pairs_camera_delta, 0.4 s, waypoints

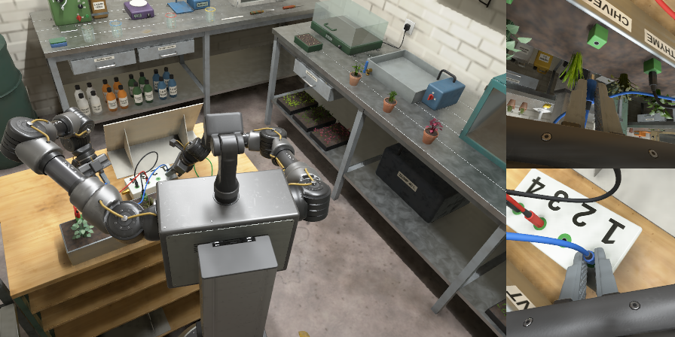R -353 16 1652, -68 43 59, 19 -67 72, 12. L -523 77 1408, 44 86 25, 65 -50 58, 11. Base. Camera 1257, 7 -72 -69

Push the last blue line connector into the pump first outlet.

R: position x=+0 y=+0 z=+0 rotation rx=+0.1 ry=-0.5 rz=-0.2 grip=+12 | L: position x=+0 y=+0 z=-1 rotation rx=+0.5 ry=+0.1 rz=+0.0 grip=-11 | base forward=+0 left=+0 turn_left=-0.1
